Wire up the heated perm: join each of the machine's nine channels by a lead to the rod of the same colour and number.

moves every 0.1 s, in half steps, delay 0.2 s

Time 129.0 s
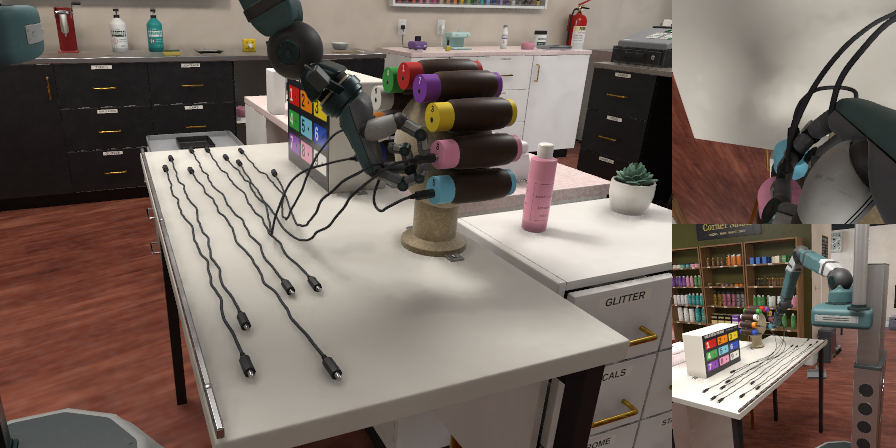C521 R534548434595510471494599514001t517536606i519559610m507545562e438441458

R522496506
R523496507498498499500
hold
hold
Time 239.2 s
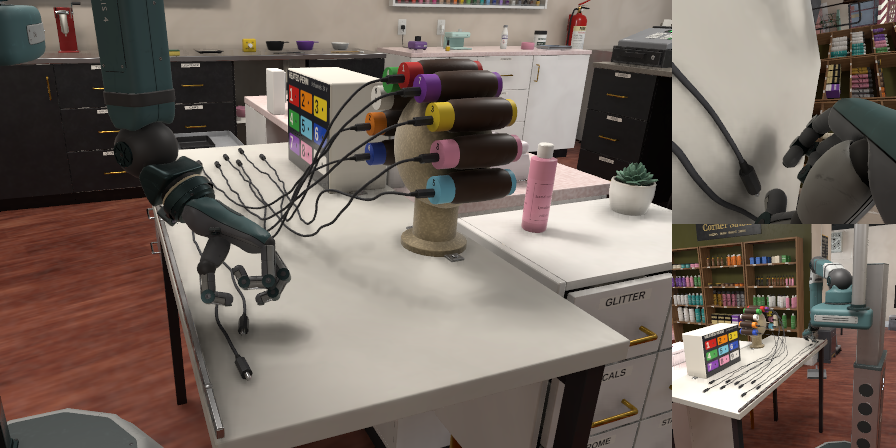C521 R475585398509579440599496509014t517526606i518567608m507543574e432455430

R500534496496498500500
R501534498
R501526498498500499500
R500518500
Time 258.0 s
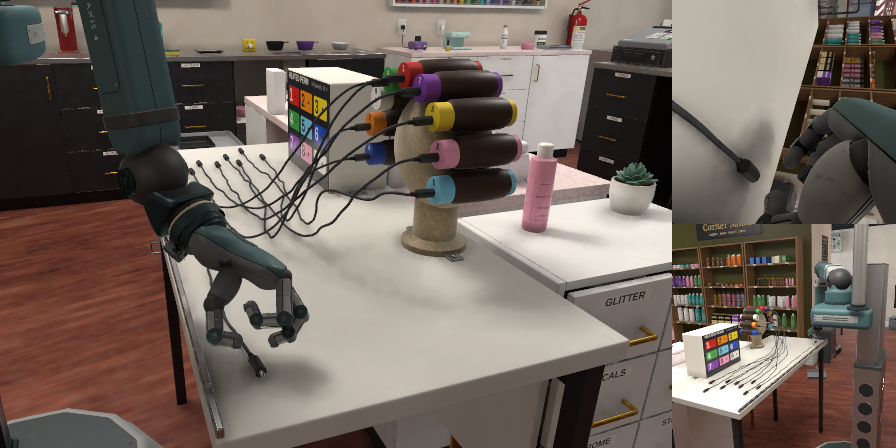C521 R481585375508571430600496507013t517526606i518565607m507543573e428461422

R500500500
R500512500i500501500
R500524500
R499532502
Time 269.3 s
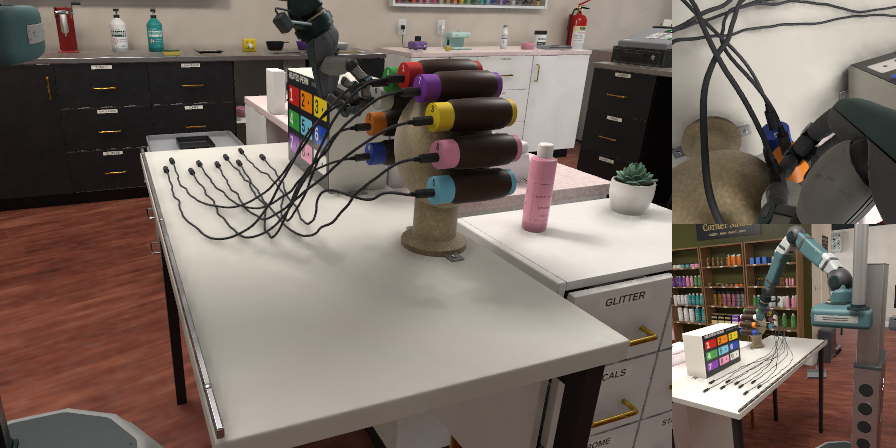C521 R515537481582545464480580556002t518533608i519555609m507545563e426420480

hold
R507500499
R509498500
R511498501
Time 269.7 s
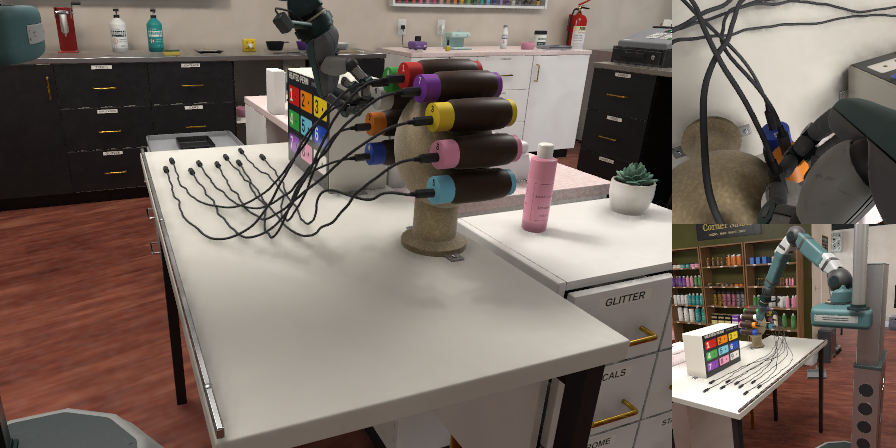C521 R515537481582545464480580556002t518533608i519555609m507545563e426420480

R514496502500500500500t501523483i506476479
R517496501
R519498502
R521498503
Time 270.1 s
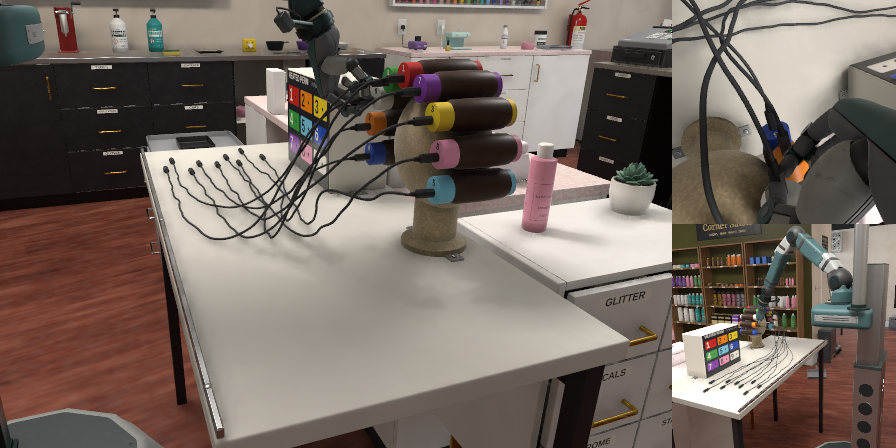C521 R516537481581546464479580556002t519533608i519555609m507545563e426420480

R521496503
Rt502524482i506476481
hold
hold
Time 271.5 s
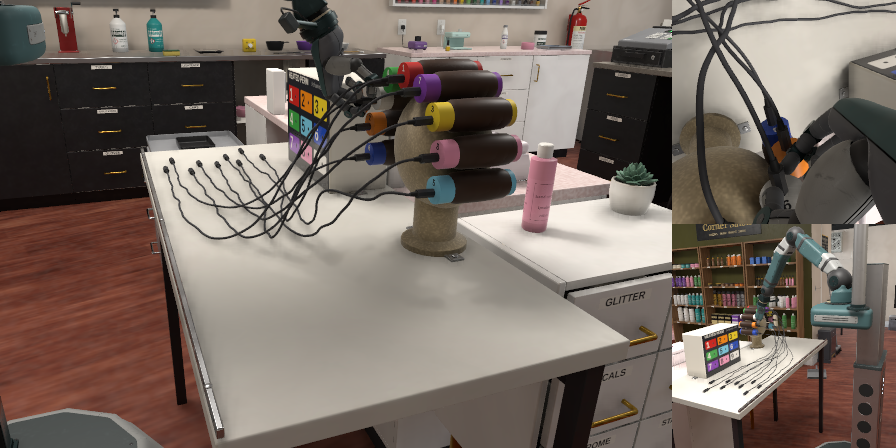C521 R517537481582546465480580556013t518525608i518563608m507544565e426420481

R496496505i500499500m499500505
R489490508500498500500
R482482514m500500502
R474474512500498500500
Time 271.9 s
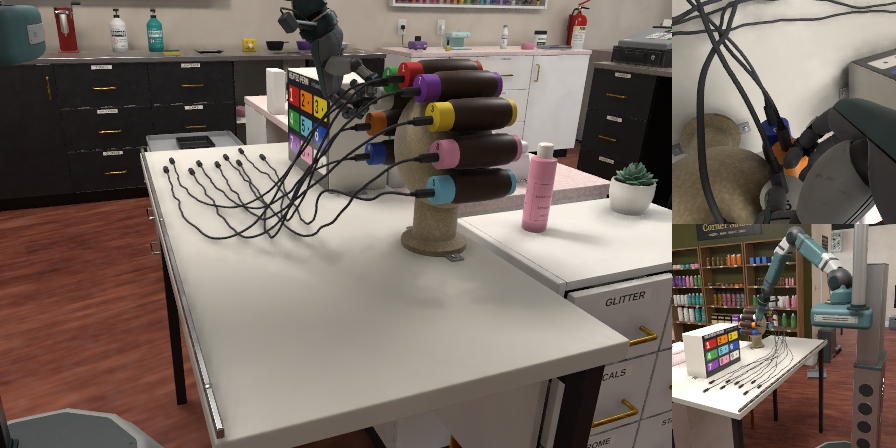C521 R516536482582546465480580556011t518528606i518565608m506543573e425419481

R457460506500498500500
R440450496500500500500
R427446486504508500500
R423450480509516500500t499494500i499506500
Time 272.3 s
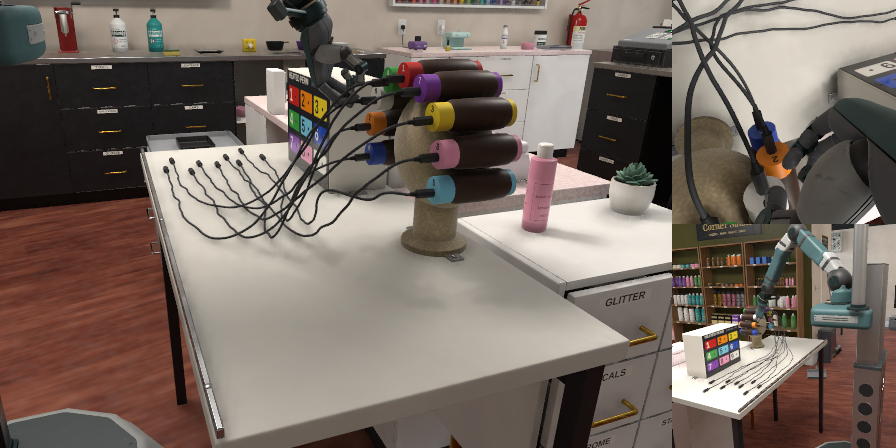C521 R510530484582545466479580556010t518529606i518565608m506543574e417412481

R432464484515524501500t498485505i498517506
R444482496520530500500t498481513i497524517
R451500515524530500500t500480517i499516516
R454512532525530498500t500488512
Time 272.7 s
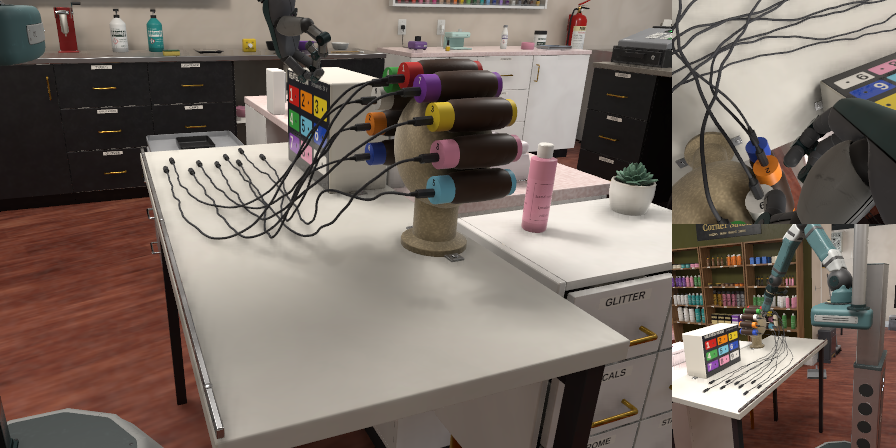C521 R493521481577549459489574566031t516516612i515581616m506543574e405403479

R454520547527528499500t501494505i501502502
R453526558529526500500t499498501
R452528564530524501500
R452530564530524501500
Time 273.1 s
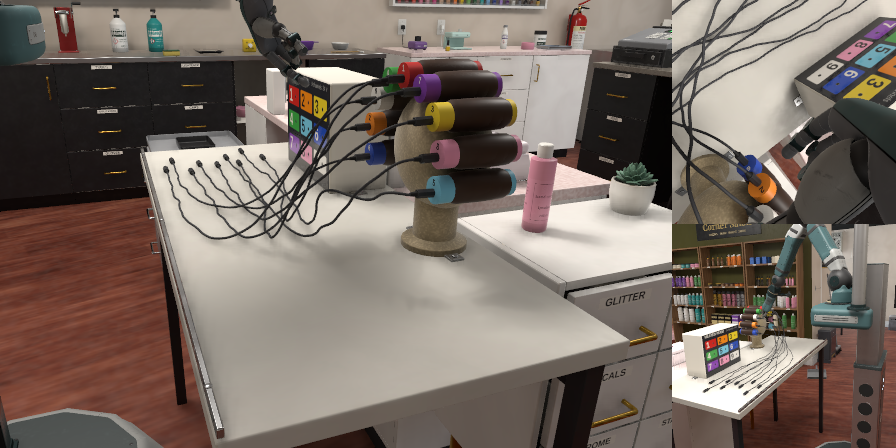C521 R485524487569556454502562578047t517504624i515589625m506544574e403401482

R453528562530524503500
R451528561531522504500
R451528561531522505500
R452528559531522505500
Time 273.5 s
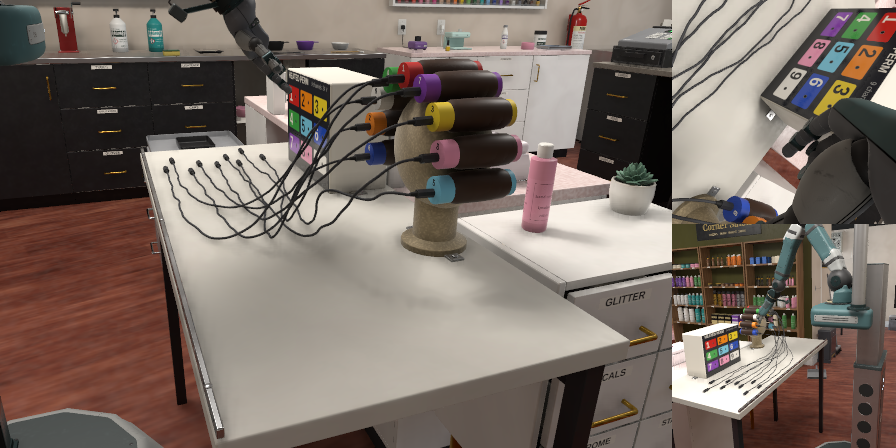C521 R475530500561566456516544588049t515503624i516590625m506544574e403402487

R453526558531522505500
R454526556532522508500
R455526554532522508500
R454528551531522510500
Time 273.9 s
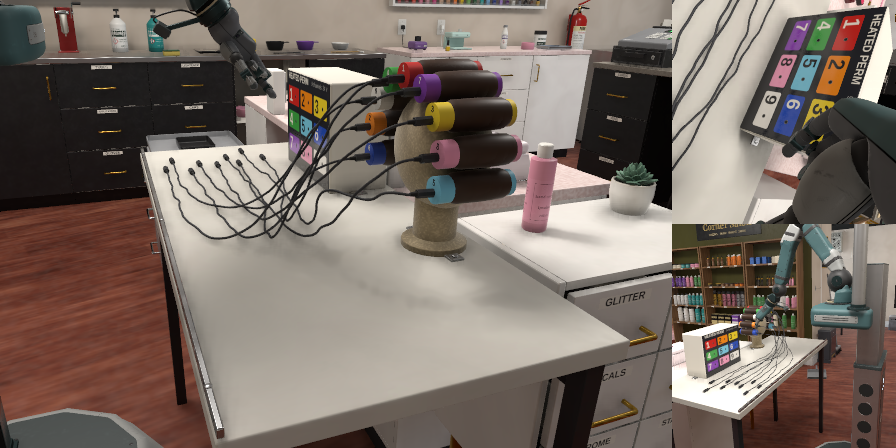C521 R465536511552577462530525592049t515503624i516590625m506544574e404404493

R454528551531522510500
R454528551531520510500
R453528549530520512500
R454528547532520513500
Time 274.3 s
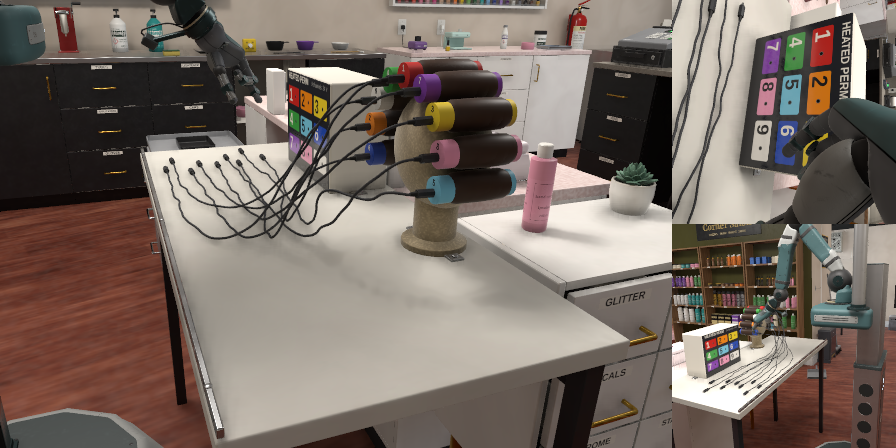C521 R456542522541587473543508590049t515503624i516590625m506544574e406408499

R455530545531520514500
R455530545531520514500
R455530545531518514500
R455532545530518516500
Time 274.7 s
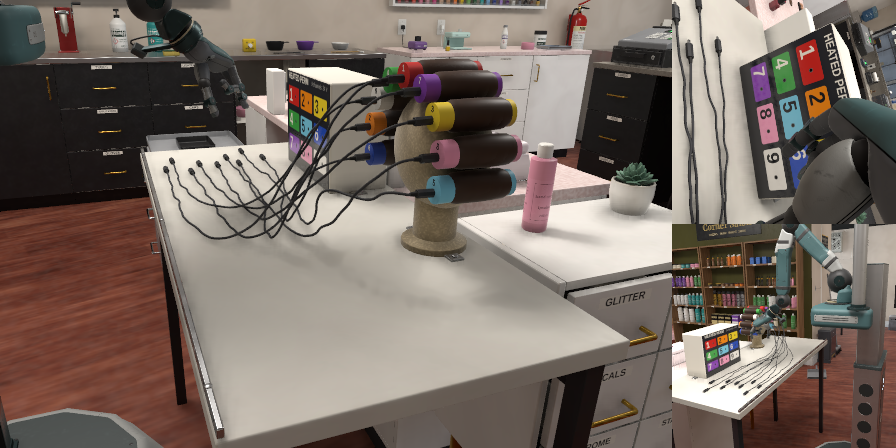C521 R446549533529595489557492582049t515503624i516590625m506544574e409413507

R455534543529518518500
R456534541529518518500
R455534541529518518500
R455536541529516518500
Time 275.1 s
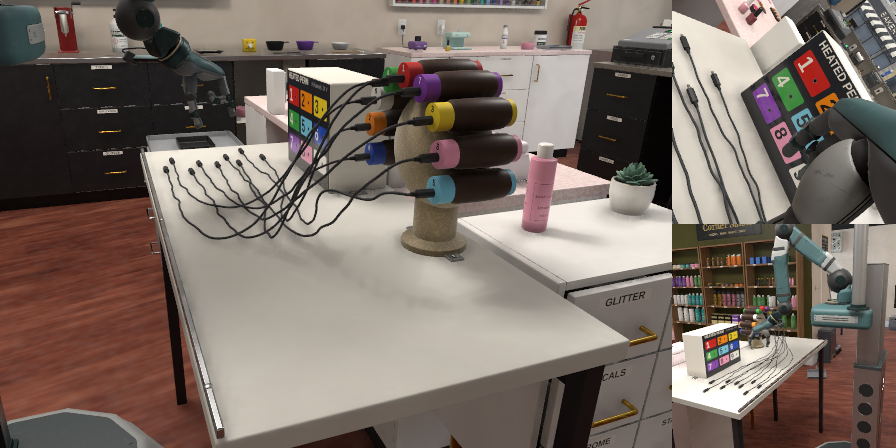C521 R437555541519598504568484572049t515503624i516590625m506544574e411421517

R455538541528516520500
R455538541527516522500
R457542540527514522500
R459548536526514521500
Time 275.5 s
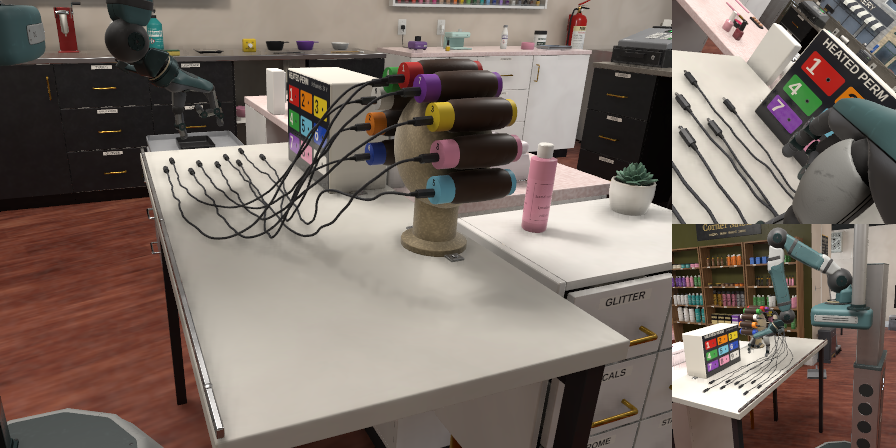C521 R428563550507597523578480560049t515503624i516590625m506544574e412432527

R466554530520510518500
R475556521514508513500
R485548513508504506500
R493536506505502503500
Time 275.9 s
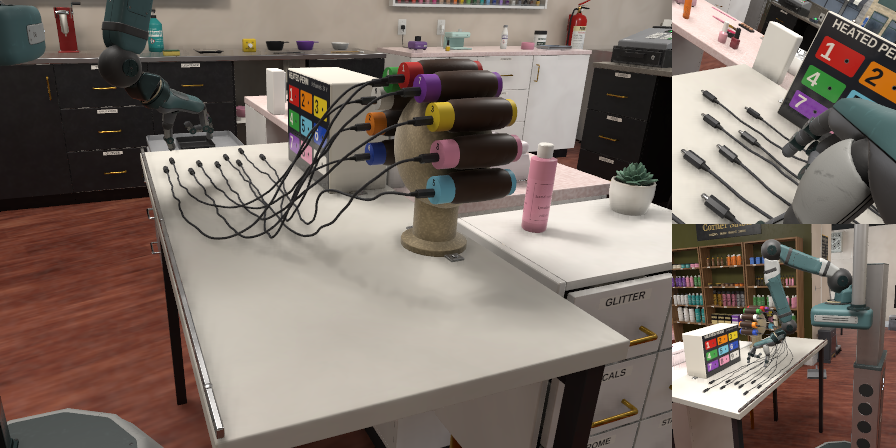C521 R420574558496592539586483549049t515503624i516590625m506544574e412446536

R499520502
R500506500500500500500
R500500500
hold
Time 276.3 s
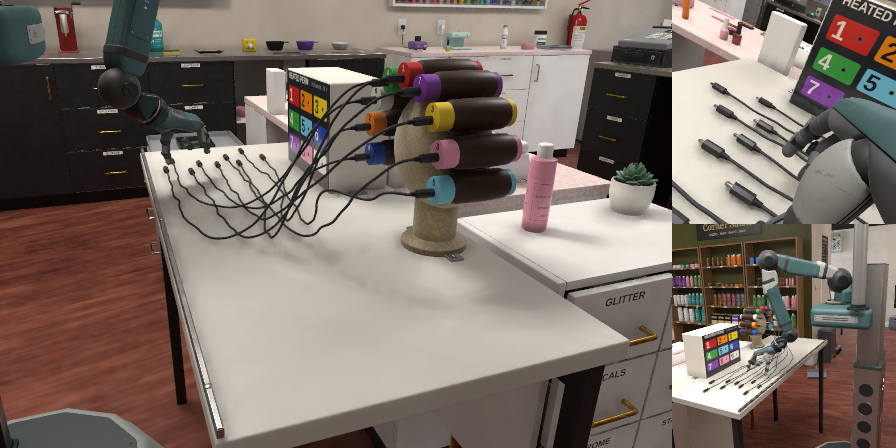C521 R419579559495591541586483548049t515503624i516590625m506544574e412452538

R502500501
R506502511
R511506523500498500500
R516512536
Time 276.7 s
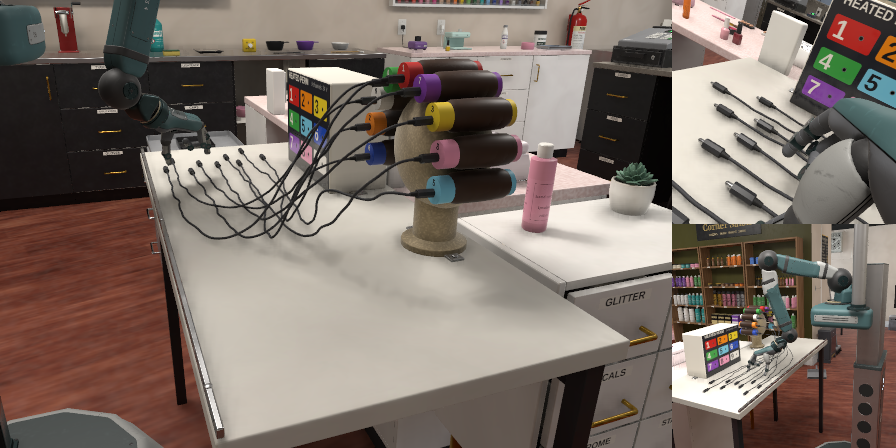C521 R419579560495591541586483548049t515503624i516590625m506544574e412452538

R521514545500498500500
R517520539500498500500
R512526526
R506526511
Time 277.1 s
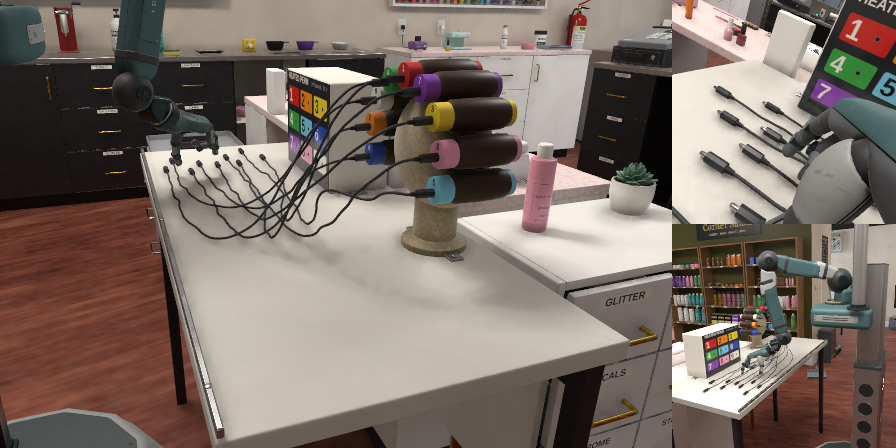C521 R423583568494591541585483549049t515503624i516590625m506544574e411453540

R503520504
R505510503
R508504502
R512500503
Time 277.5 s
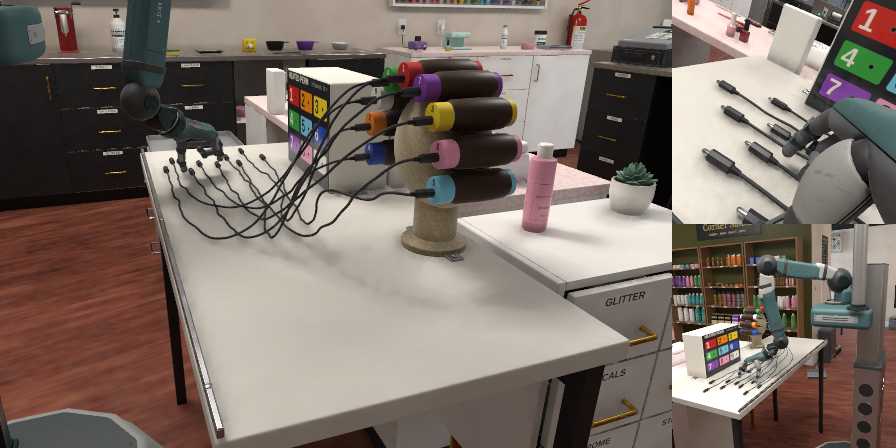C521 R424587569494591541585483550049t515503624i516590625m506544574e412458540

R515498505500502500500
R521498508
R524500509500504500500
R525500507
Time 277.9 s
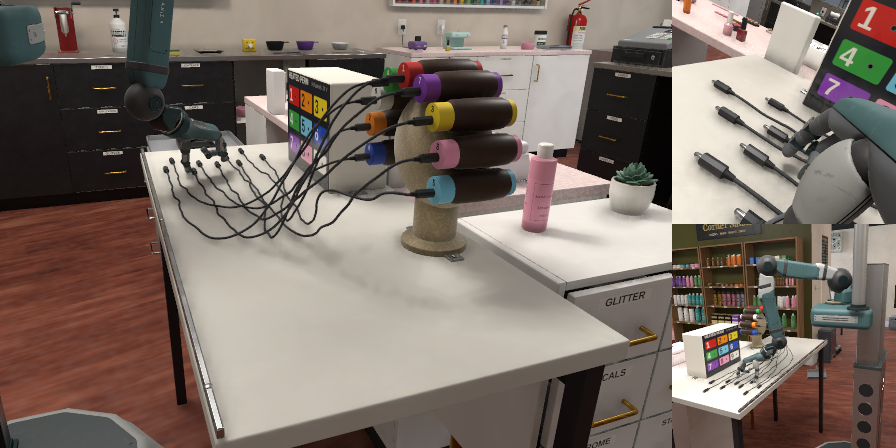C521 R428587571495591541586483548049t516503624i516590625m506544574e413457540

R524500509500504500500
R515498505
R506494501
R497486496
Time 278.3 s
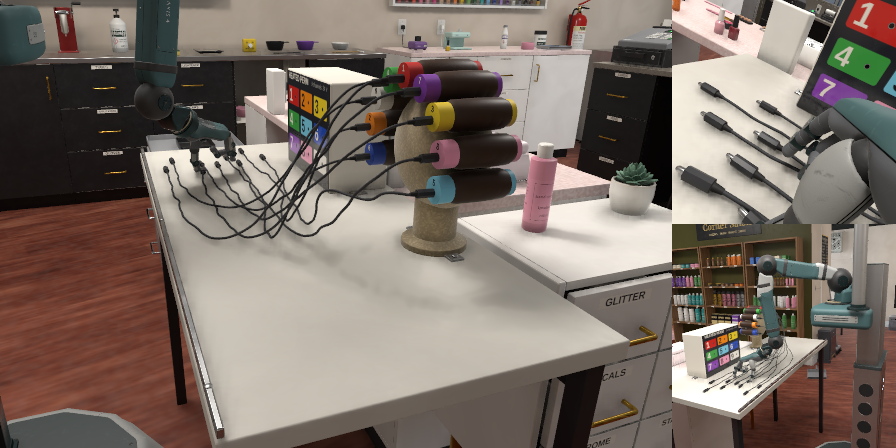C521 R432587572496591541587483547049t516503624i516590625m506544574e414457539

R493474497
R492462498500498500500
R494458499
R496470498
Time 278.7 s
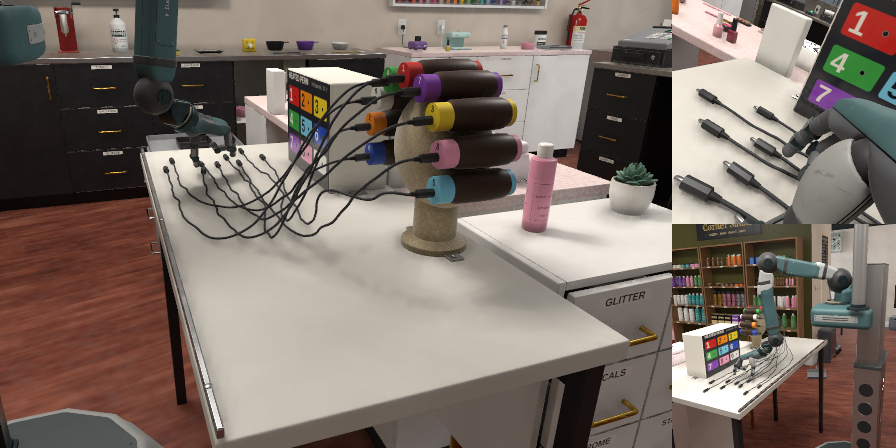C521 R431581572496591541587483547049t516503624i516590625m506544574e413452538

hold
hold
hold
R496480498
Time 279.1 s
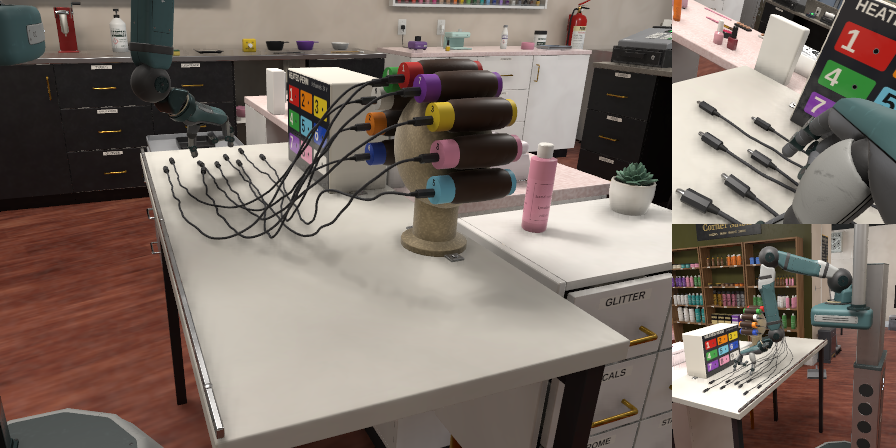C521 R430578572496591541587483547049t516503624i516590625m506544574e412448537

R487460494500498500500
R459454483500494500500
R429464471500490500500
R411486465500486500500
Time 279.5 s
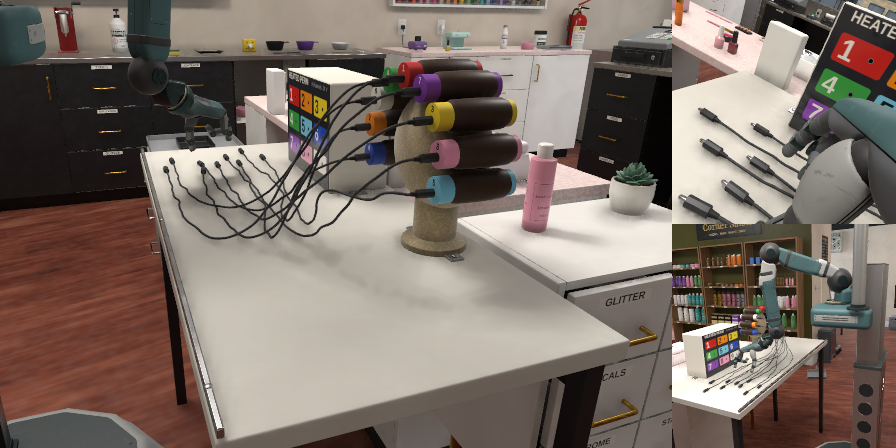C521 R427572570495591541586483549049t516503624i516590625m506544574e410442536

R406508465500484500500
R421528472500486500500
R439540478499490502500
R464542488499494502500
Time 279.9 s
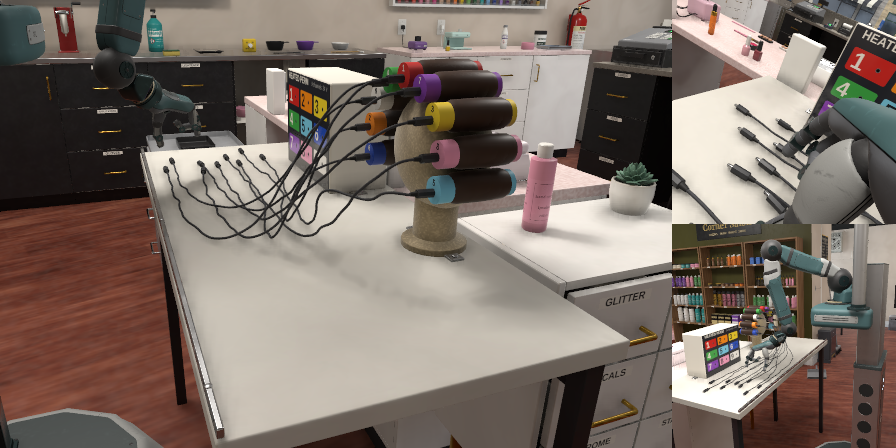C521 R408573563491591540580483558049t516503624i516590625m506544574e404444541

R480536495
R494522499502498501500
R497508501
R500500500
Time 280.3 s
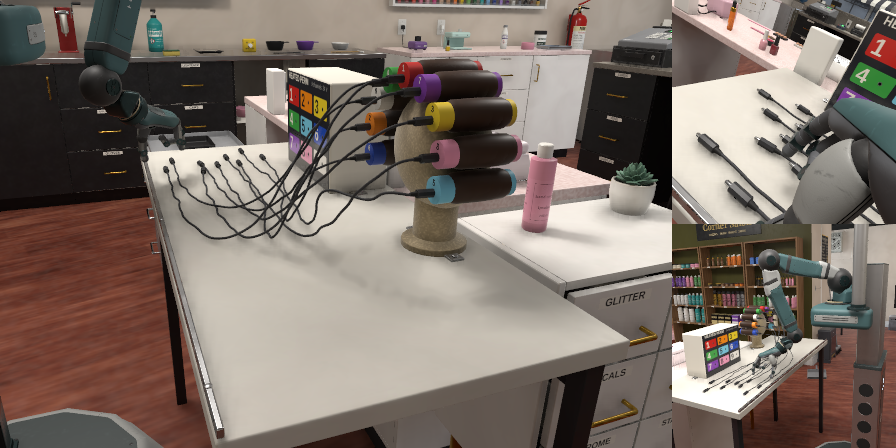C521 R404579562490591540579483559049t516503624i516590625m506544574e403453545

R500498500500500500500
R502500501
R506504511
R509506524500498500500
R513510537
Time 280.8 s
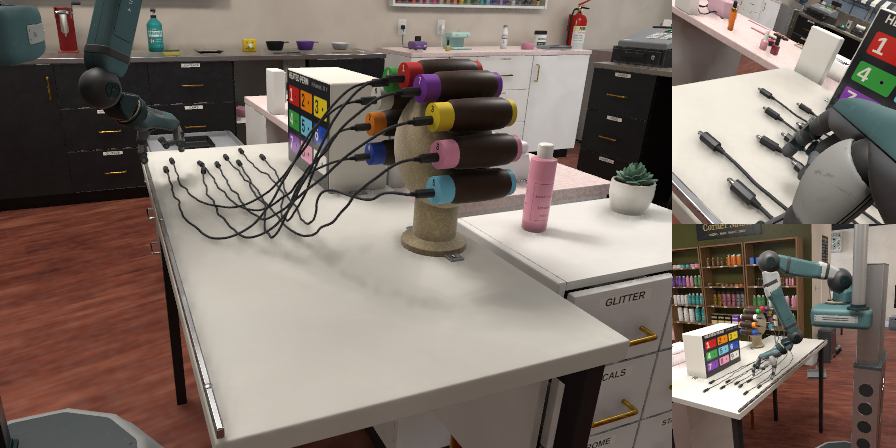C521 R405580562490591540579483559049t516503624i516590625m506544574e403454545

R517514543500498500500
R514522535
R509526524
R504524511
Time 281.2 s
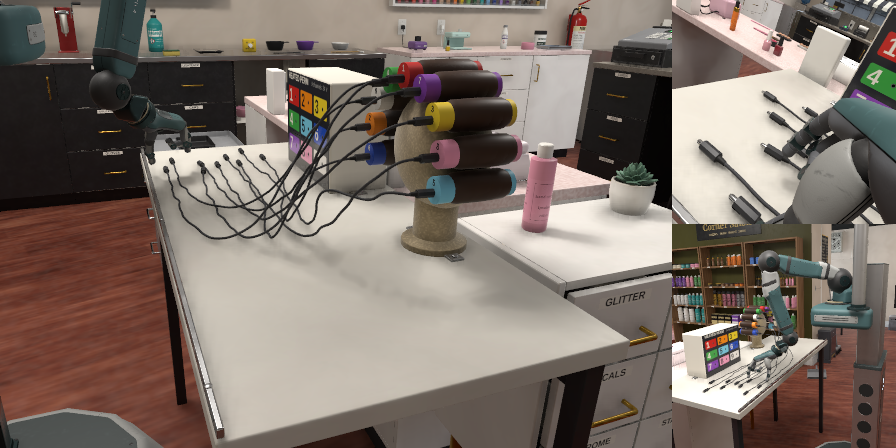C521 R407583570489591540578483560049t516503624i516590625m506544574e402454546

R503518504
R506512501
R510504502
R515500505500502500500
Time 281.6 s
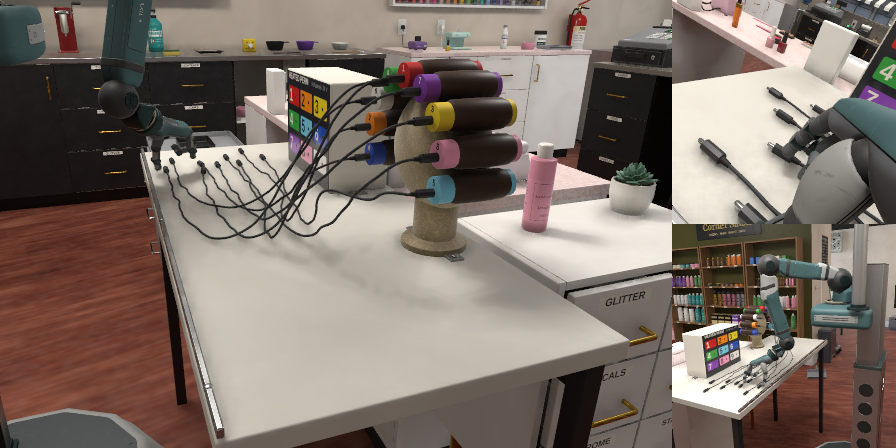C521 R408587572489591540578483560049t516503624i516590625m506544574e403458547

R517498506500504500500
R523500507500504500500
R525500507500504500500
R519498507
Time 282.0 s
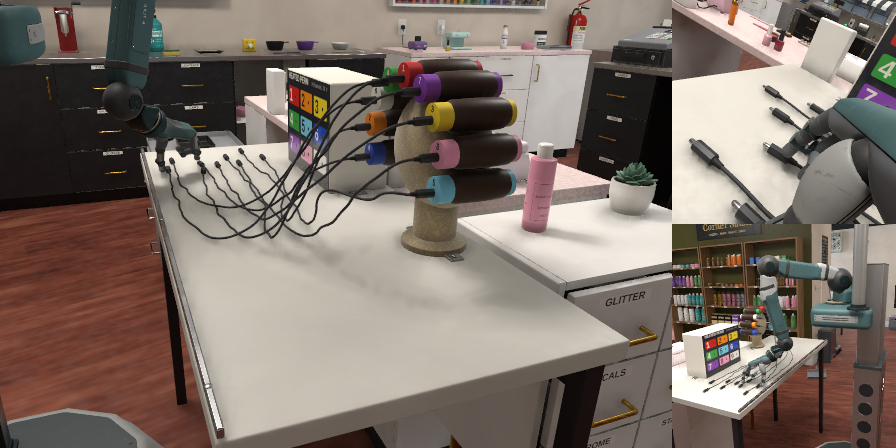C521 R411587573490591540579483559049t516503624i516590625m506544574e404458546

R508494502
R497486496
R493474497
R493462497
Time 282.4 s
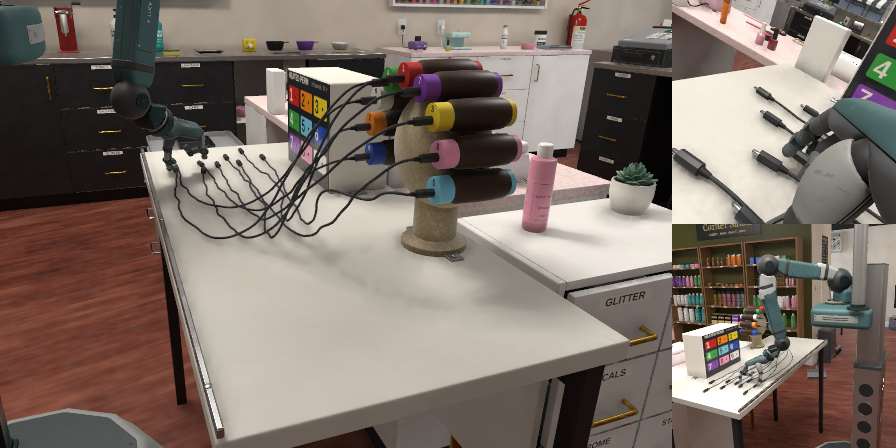C521 R414586574491591540580483558049t516503624i516590625m506544574e405456545

R495458497
R496470498
hold
hold
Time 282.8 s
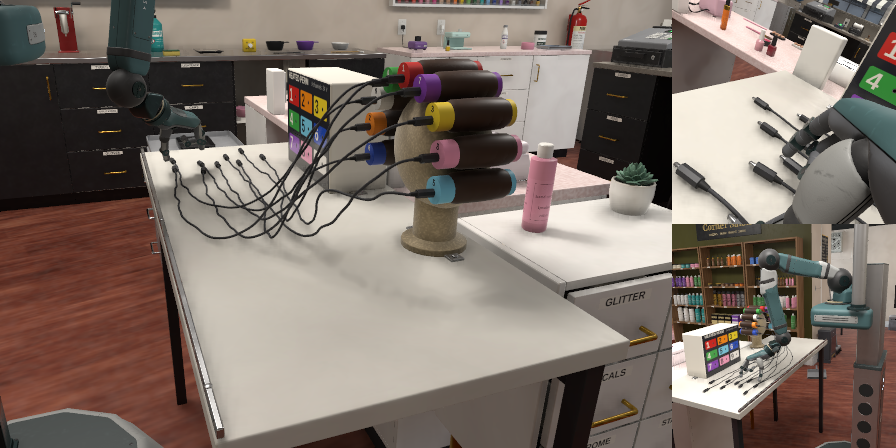C521 R413578573490591540580483558049t516503624i516590625m506544574e404449543

hold
R496494494503504504500t500505496i499492490
R491486487507508508500t501511489i500488482
R484478477514514513500t500512483i501490484
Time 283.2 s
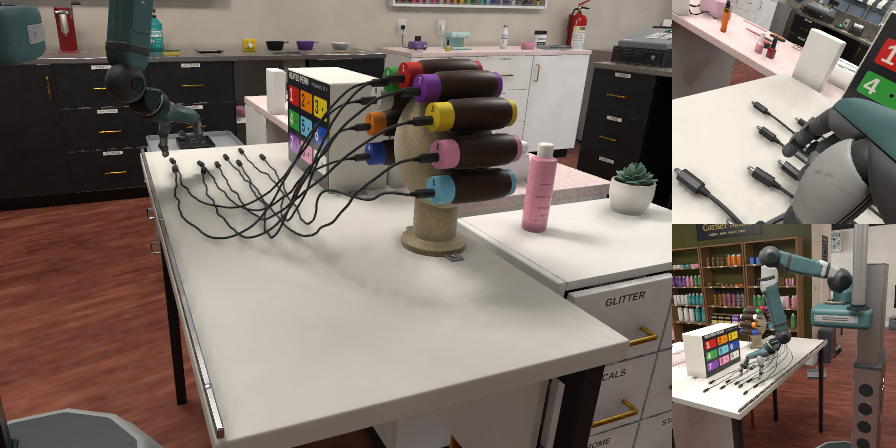C521 R413578573490591540580483558049t516503624i515590625m506544574e403449543

R480474471518520517500t500509486i501492491
R478472467520522523500t500509492i501490498
R477478465520522523500t501509497i501495499
R476504467520520523500t501505499i501495500
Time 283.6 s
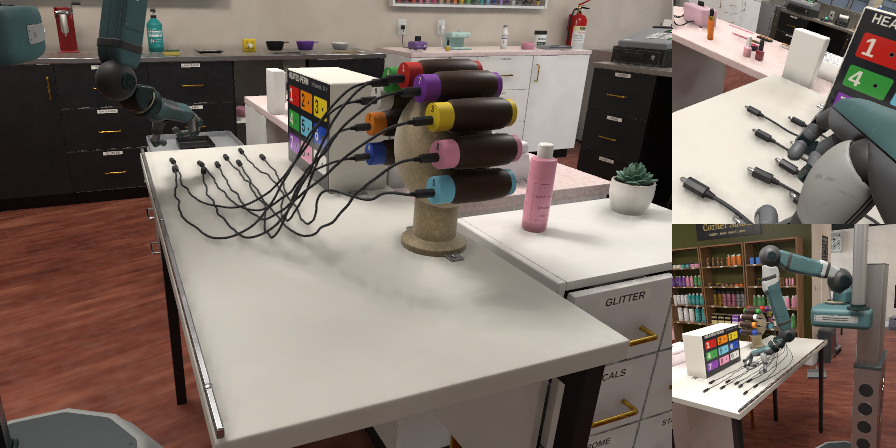C521 R409573568486585550587487547027t516517608i516575608m506544574e403448543

R479534470519518520500i500497500
R485556480513512515500
R493564488507506508500i500498500
R498556495t500503500
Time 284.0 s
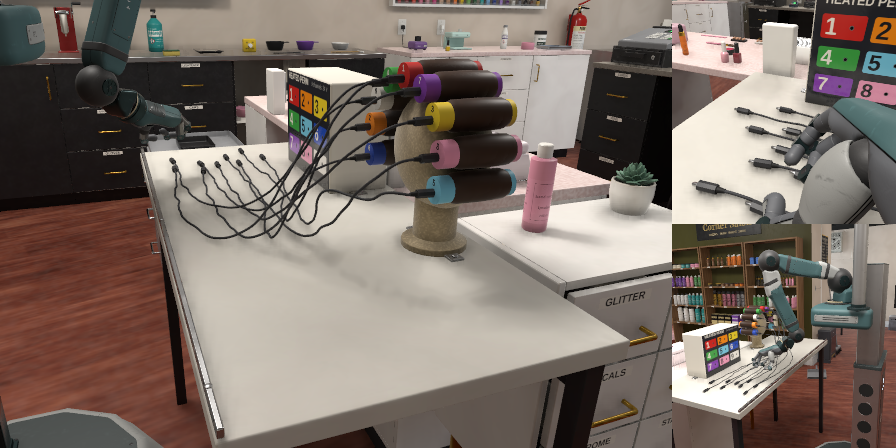C521 R404577562482574564595495532017t517523606i517568608m506544574e405460546

R501542498t500501499i501498499
R500522500500500500500t500506498i501493497m500500497
Rt500501500i500498500m500500499
Rt500505499i500496499m500500498
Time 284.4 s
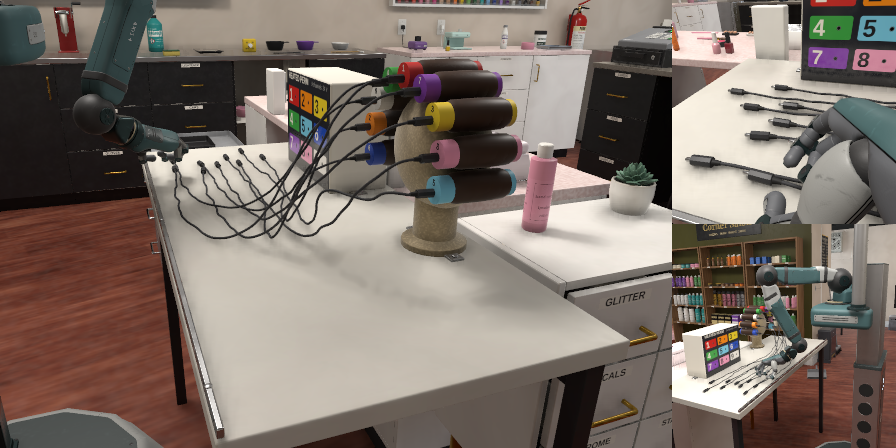C521 R404586562482573565595496531014t517526606i518565607m506543574e405470547

Rt500499501i499504501m500500502
R502500501t500499501
R506504511i499503501
R509508524i500501501
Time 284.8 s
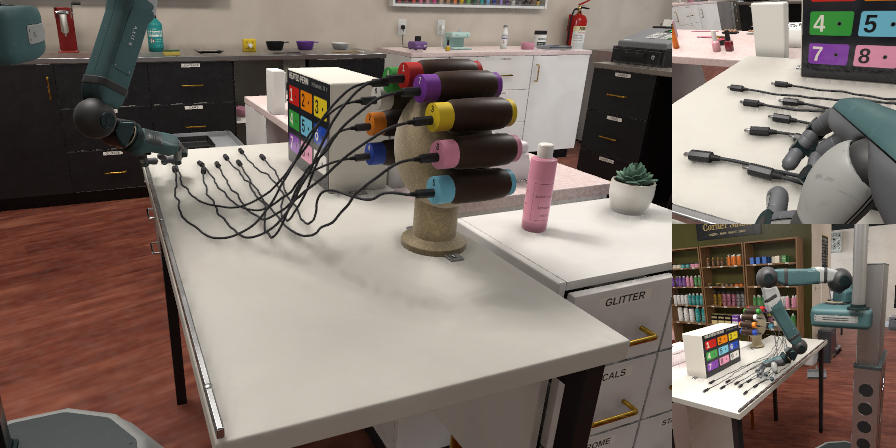C521 R404586562482573565595496531012t517527606i517566607m506543574e405470547

R513514537500498500500
R515518543
R513526533500498500500
R509530519
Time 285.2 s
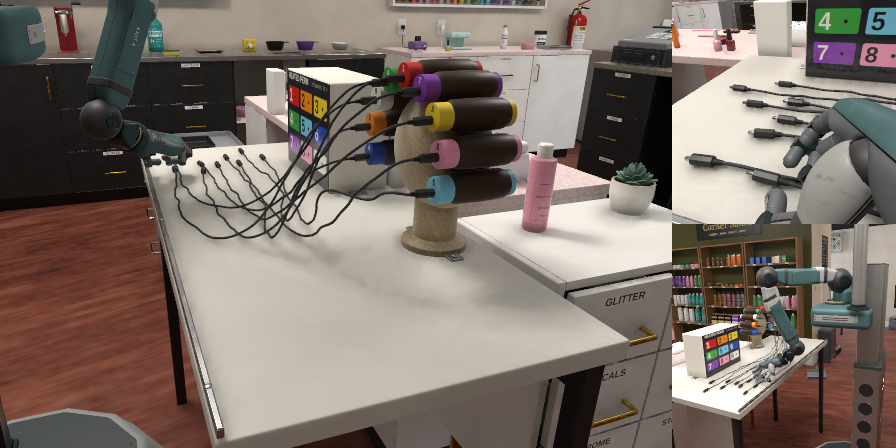C521 R406588567481573565595496532013t517527606i517567608m506543574e404470547

R504526506
R502518501
R501510498
hold
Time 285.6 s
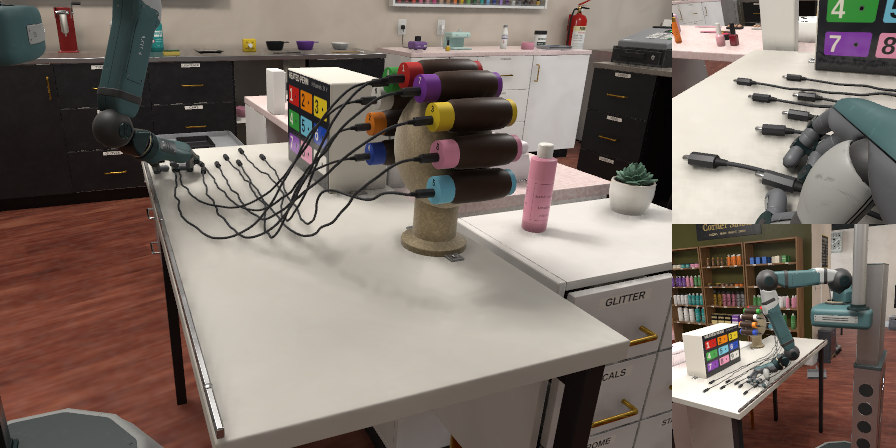C521 R407593571480573565594496533013t518527606i517567608m506543574e404474548

Rt499504501i500495500
hold
Ri500495500
Rt498503500i500495500
